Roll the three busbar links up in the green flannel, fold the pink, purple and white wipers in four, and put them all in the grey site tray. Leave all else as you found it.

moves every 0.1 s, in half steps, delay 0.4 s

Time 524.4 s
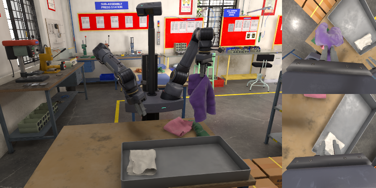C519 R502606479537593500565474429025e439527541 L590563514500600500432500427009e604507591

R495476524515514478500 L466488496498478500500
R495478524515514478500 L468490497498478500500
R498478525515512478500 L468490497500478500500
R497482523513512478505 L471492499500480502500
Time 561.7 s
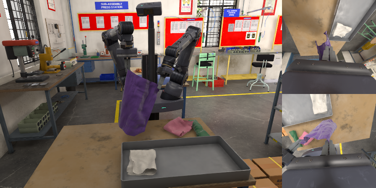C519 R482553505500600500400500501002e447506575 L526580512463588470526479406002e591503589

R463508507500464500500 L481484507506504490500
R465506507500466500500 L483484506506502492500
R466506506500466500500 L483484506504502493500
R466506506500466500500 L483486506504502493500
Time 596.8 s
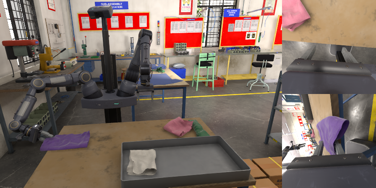C519 R353661504591540497460591501031e313585564 L506621564500600500401500489090e508506619

R494506501500500502495
R497506503
R496506501
R496506501
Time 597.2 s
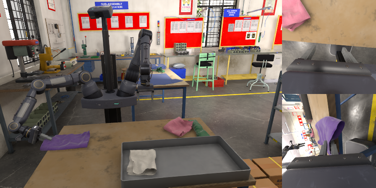C519 R351663504591540497460592501005e314588563 L506621564500600500401500489090e508506619

hold
hold
hold
hold
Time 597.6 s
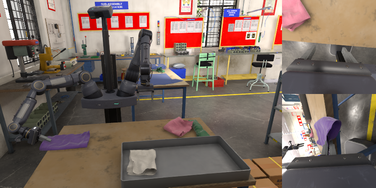C519 R350664504591541498459591502003e314589563 L506621564500600500401500489090e508506619

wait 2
R505488503
R507476502499500502500
R511460503498500507500
R517448504498500511500
R521442503499500513500
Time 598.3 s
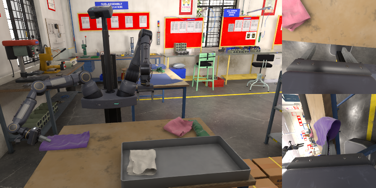C519 R350665504591541497459591501003e314590563 L506621564500600500401500489090e508506619

R522442505499500513500
R522442505499500513500
R523446503497500515500
R527448500498500517500
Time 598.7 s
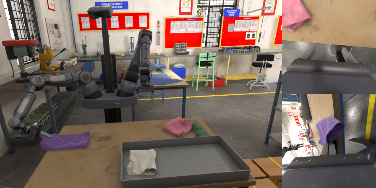C519 R353657505589546497454589501003e313580564 L506621564500600500401500489090e508506619

R531448499498500517500
R532448496498500519500
R530446497497500521500
R530446497497500521500
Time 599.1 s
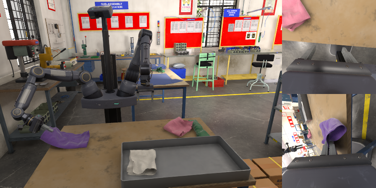C519 R357646505584554496445584500003e314565566 L506621564500600500401500489090e508506619

R528446497497500521500
R528446497497498521500
R529446499497500521500
R529446499499500521500
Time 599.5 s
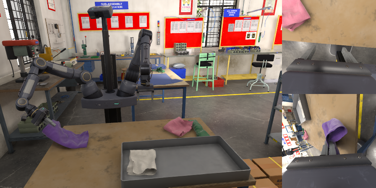C519 R363635504576565495435576499003e319550568 L506621564500600500401500489090e508506619

R529446499497500523500
R527446500497500523500
R522446499497500521500
R520444497499500521500
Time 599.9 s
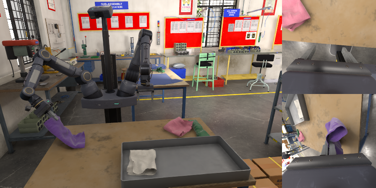C519 R369625503565576494424565497003e327536570 L506621564500600500401500489090e508506619

R516444498499500521500
R514440497496500519500 L500498502
R512436497496500519500
R510432498498500519500
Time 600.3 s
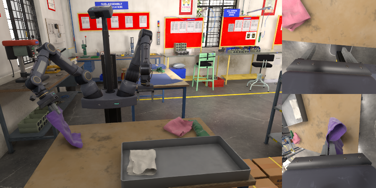C519 R374614503553585493415552496003e336526574 L506621564500600500401500489090e508506619

R512430497499500521500
R510428498499500521500
R508432498498500519500
R506440499497500515500
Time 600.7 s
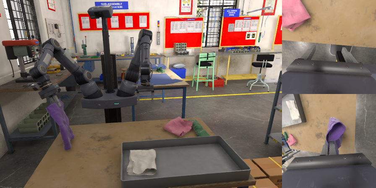C519 R377601501540591491408540496003e343519578 L506621564500600500401500489090e508506619

R506450499497500513500
R504462499498500511500
R502476501
R502486501
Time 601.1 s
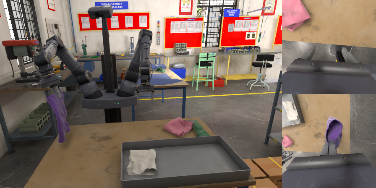C519 R379587501527596490404527496003e348514581 L506621564500600500401500489090e508506619

hold
hold
hold
hold
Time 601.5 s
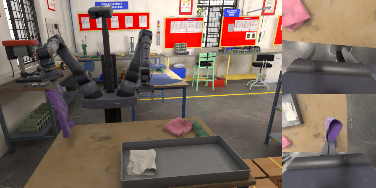C519 R380580500522597489402521495003e350513582 L506621564500600500401500489090e508506619

R499500502500500502500
hold
hold
hold
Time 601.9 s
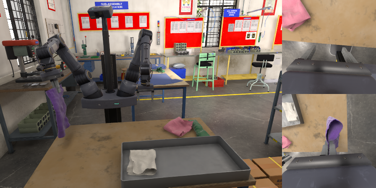C519 R380580500522597489402522495003e350513582 L506621564500600500401500489090e508506619

hold
hold
hold
B502504500
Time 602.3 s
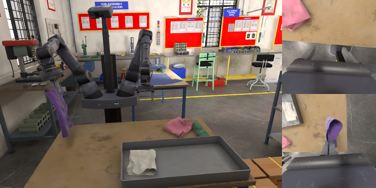C519 R380580500521597490402521495003e351513582 L506621564500600500401500489090e508506619

B504512500
B508523500
R506498501 B511533499
B515541499
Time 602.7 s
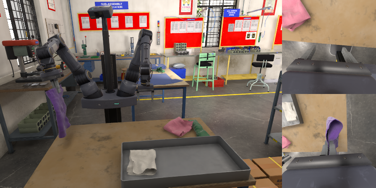C519 R380580500521597490402521495003e351513582 L506621564500600500401500489090e508506619

B518548499
B520554500
B522561500
B523566499
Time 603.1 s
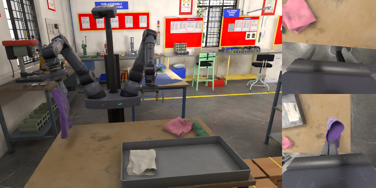C519 R390580498521597490402521496003e359513580 L517620562500600500401500489090e516506617

B525568499
B525569499
B525568499
R499500502 B524567499
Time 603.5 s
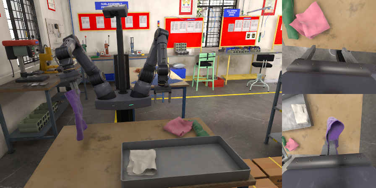C519 R413581492521597490402521496003e381513575 L540620556500600500401500489090e539506611

B523563500
B520557500
B518551499
B515542499
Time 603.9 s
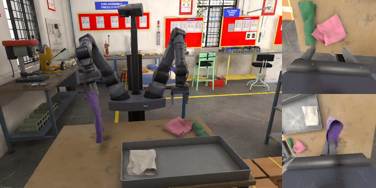C519 R442580485521597490402521496003e410513568 L569621549500600500401500490090e568506604

B513535500
B509526500
B506516500
B502506500
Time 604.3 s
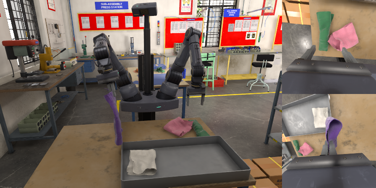C519 R464581480521597490402521496003e435513563 L591621544499600500401499490090e592506599

hold
hold
hold
hold
